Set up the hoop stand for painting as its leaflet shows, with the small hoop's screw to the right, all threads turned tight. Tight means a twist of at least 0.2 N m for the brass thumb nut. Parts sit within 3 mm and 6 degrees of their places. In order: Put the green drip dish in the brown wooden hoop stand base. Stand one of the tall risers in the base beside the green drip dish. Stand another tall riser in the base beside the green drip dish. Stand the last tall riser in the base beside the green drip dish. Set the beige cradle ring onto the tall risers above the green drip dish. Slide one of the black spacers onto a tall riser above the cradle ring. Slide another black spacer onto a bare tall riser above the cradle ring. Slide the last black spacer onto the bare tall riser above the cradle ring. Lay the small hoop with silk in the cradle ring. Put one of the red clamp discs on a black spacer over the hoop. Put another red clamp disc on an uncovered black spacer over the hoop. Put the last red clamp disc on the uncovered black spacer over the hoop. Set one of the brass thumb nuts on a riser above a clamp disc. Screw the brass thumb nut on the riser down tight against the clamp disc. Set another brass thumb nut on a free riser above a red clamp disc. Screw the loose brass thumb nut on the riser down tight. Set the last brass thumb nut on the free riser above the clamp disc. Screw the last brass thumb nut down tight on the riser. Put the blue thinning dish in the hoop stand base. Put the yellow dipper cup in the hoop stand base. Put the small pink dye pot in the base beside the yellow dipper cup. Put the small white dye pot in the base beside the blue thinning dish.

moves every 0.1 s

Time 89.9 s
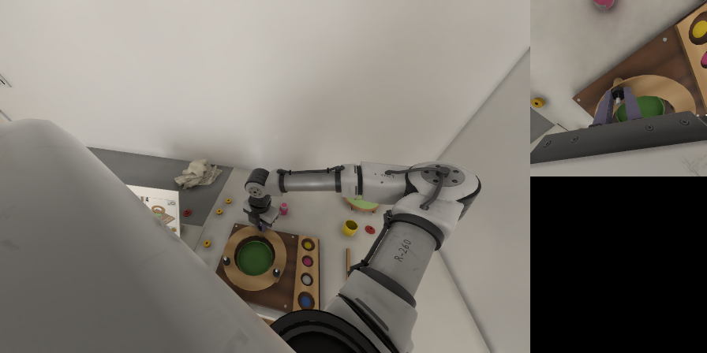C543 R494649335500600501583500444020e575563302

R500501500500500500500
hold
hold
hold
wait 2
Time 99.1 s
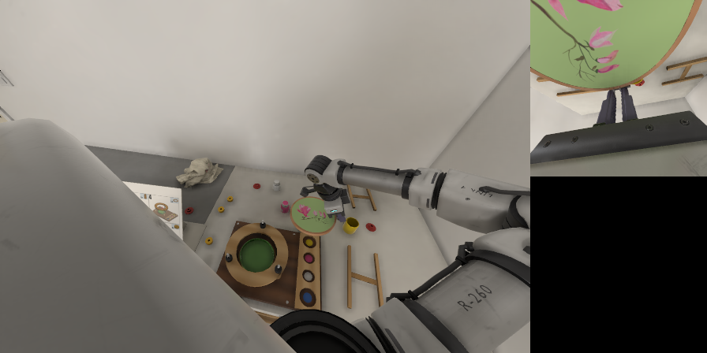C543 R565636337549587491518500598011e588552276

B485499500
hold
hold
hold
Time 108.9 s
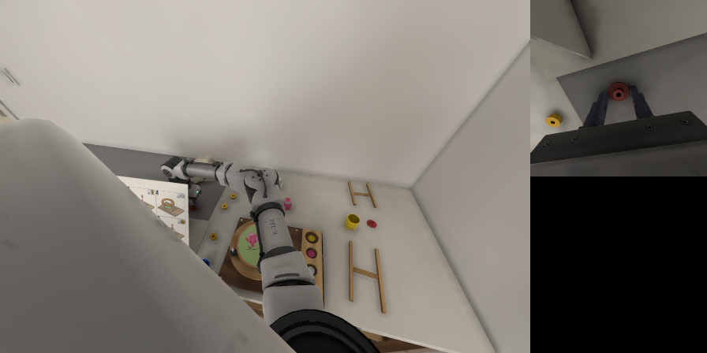C543 R417665369500600500402500520040e498591331

hold
hold
hold
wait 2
R500496500
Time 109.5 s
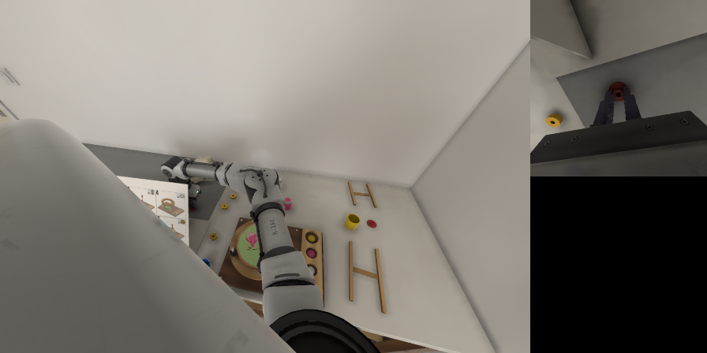C543 R417665369500600500402500520018e498591331

R500488500500499500500
R504477499500497500500
R512469498500494500500e515480503
R524466497500491500500
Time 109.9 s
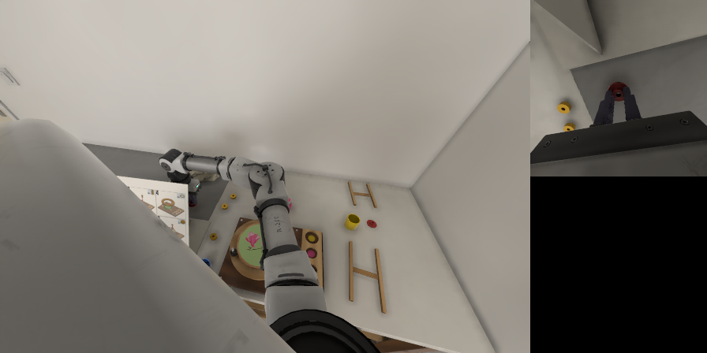C543 R420655369500600501401500514018e501586332

R537469496499489500500
R546476494499488500500
R551482494499488500500e551488497
R552486491499489499500e552487493
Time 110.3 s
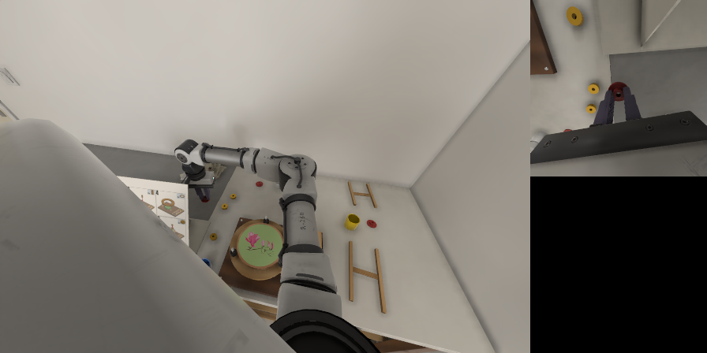C543 R438646367500600500400500498018e519580332

R551487488499489499500e551488490
R547488483500488499500e548491488
R543488477499488500500e545491486
R537488469499489500500
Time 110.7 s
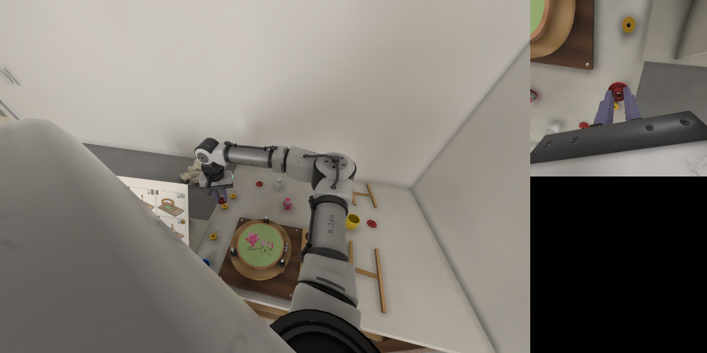C543 R457640359500600500402500482018e539576327

R532487461499489500500
R525487455500488499500e534490483
R520488452499488499500e528488484
R514488449499488499500
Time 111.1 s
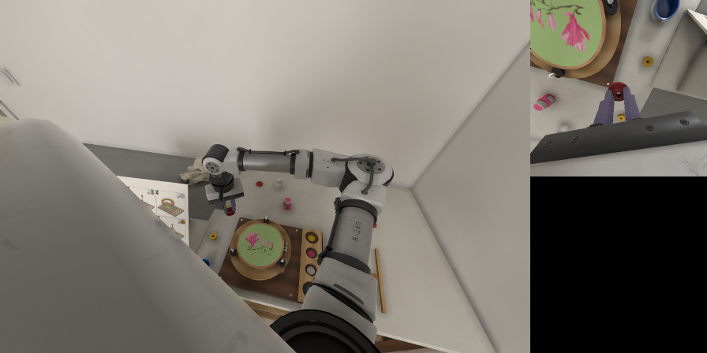C543 R467635341500600500406500466018e554572320

R510489447499488500500
R508491447499488500500
R507494447499489500500
R506499453499490500500e509497493
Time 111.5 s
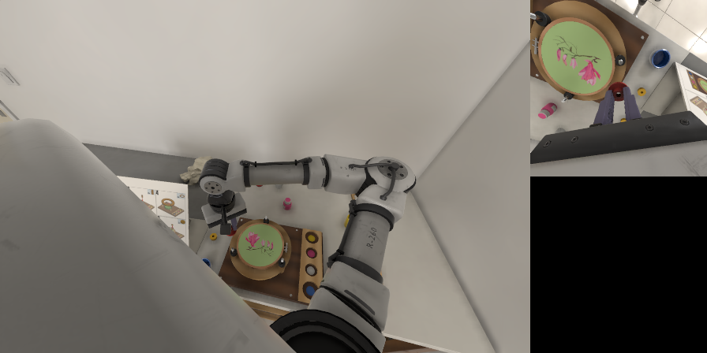C543 R471632320500600500413500451018e561570316

R505507464499491500500e505501496
R503513478499494500500e502505499
R501515489500497500500e500507501
R500511497500499500500e500505501
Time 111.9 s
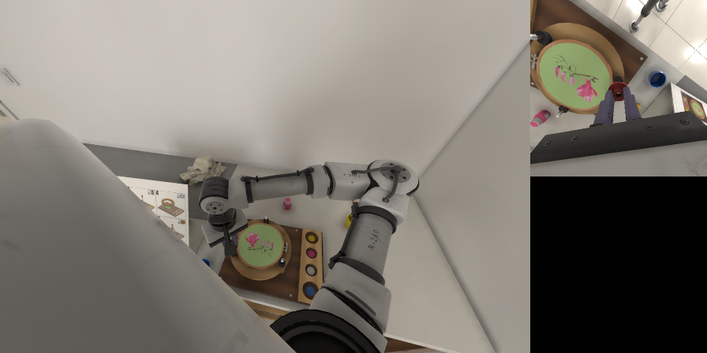C543 R472637312500600500417500445018e563571315

R500505500e501501500
Re500501500
R500500500
hold
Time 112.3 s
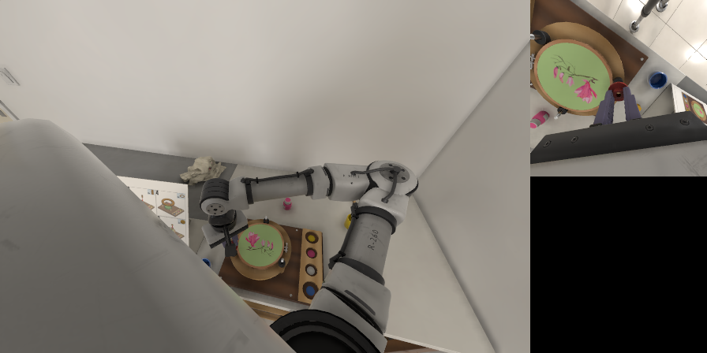C543 R472637312500600500417500445018e563572315

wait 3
R500501500
R501502499
R501503499
R501504500
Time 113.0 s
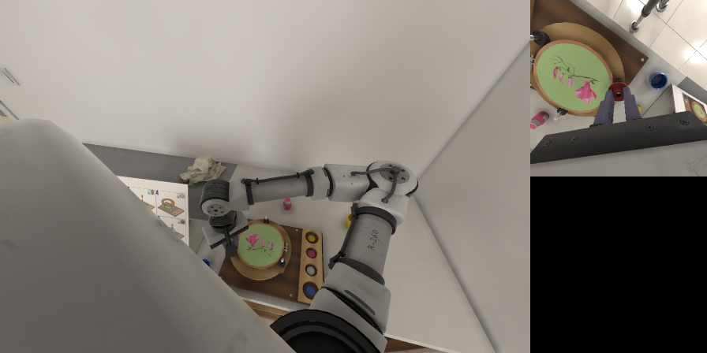C543 R473638312500600500417500445018e563572315

R500505500
R500506500
R500506500
R500505500
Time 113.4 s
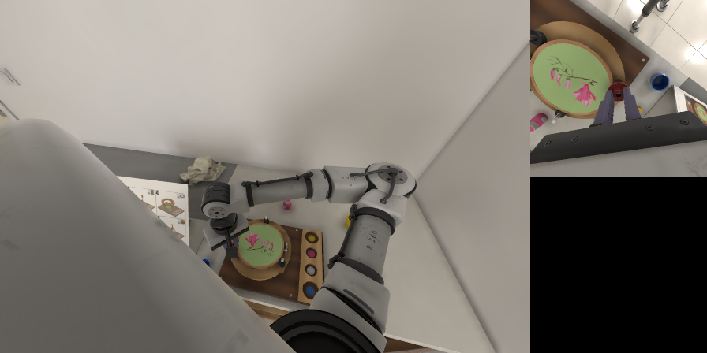C543 R473640312500600500417500445018e563574315

R500504500
hold
hold
hold
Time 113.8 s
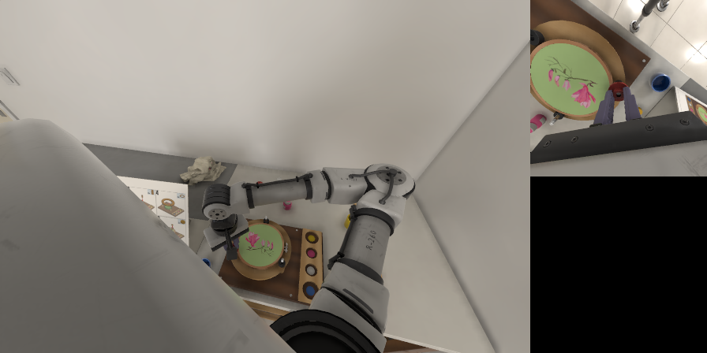C543 R473641312500600500417500445018e563574315

R500505500
R500511500
R500512500
R500509500500500500515
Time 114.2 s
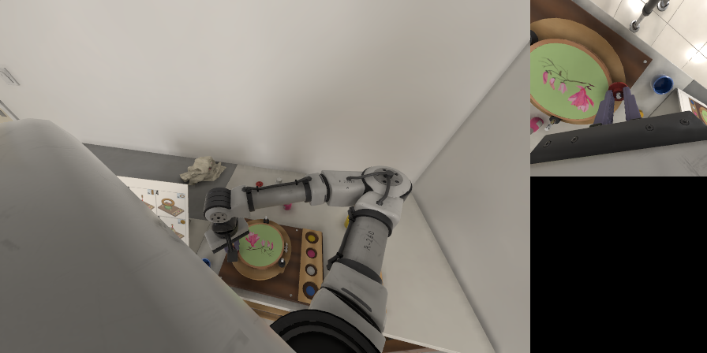C543 R473645312500600500417500445018e563576315

R500505500
hold
hold
hold
hold
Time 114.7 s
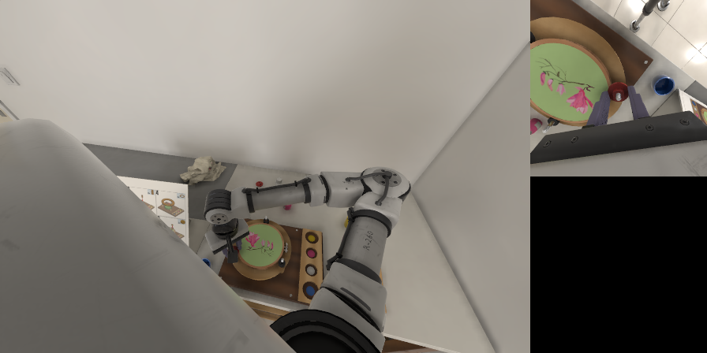C543 R473646312500600500417500445033e563577316

R500491500
R500482501500501500507e502488498
R501477506500504500500e501485497
R502478515500508500500
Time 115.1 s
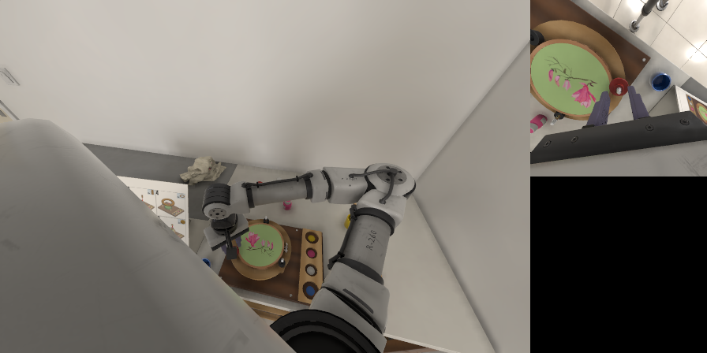C543 R473640312500600500416500446033e563573315

R506484531500513500500
R509492546500517500500
R511499554500520500500e502500498
R511503556500520500500e498500501
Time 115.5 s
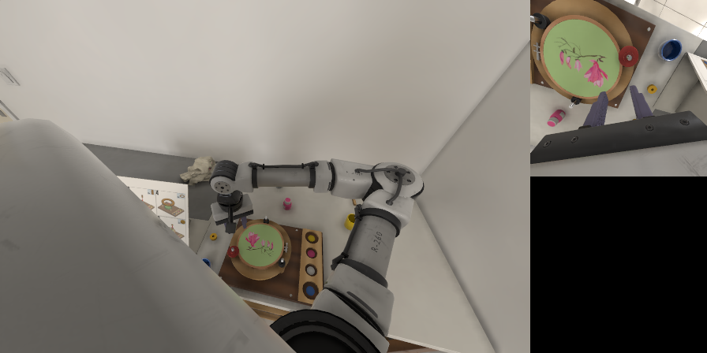C543 R476636329500600499406500466040e565572313

R510505556501520500500e496500503
R510506555501520500500
R511506555501521500500
R511506556501521500500
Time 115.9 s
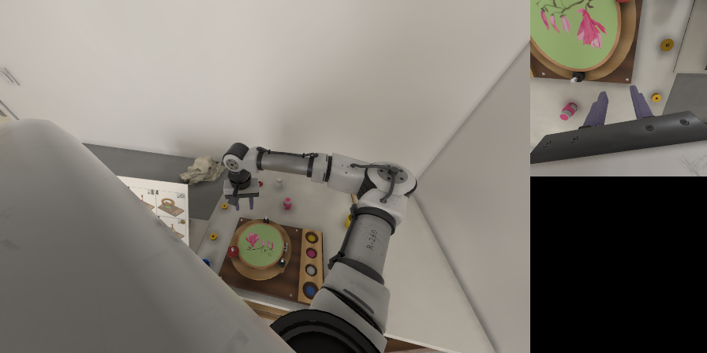C543 R479638351500600499400500494040e563573315

R510506556501520500500e486503510
R510506556501520500500e482502512
R510505556501520500500e480505513
R510506555501520500500e477506514
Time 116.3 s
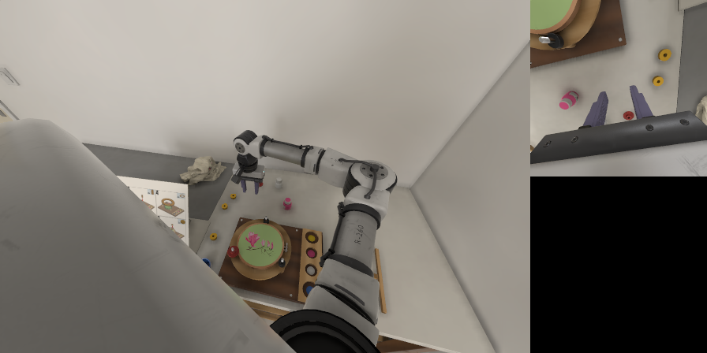C543 R483640374500600499403500522040e556575320

R511508555501520500500e475506514
R510510555501520500500
R509514553501520500500
R508520549501520500500
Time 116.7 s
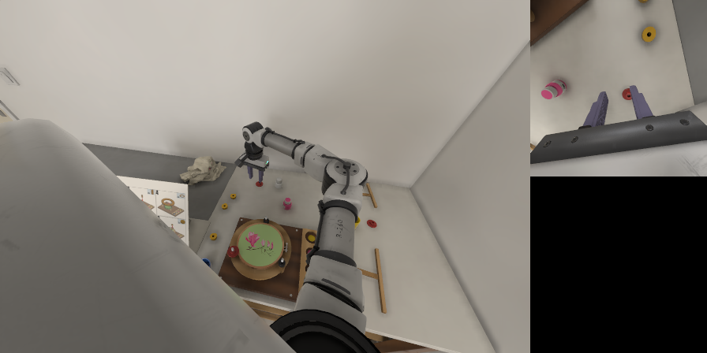C543 R487644396500600499413500549040e544579326

R507526539501518499500
R505529527501515499500
R502526514501509500500e486511503
R500519505
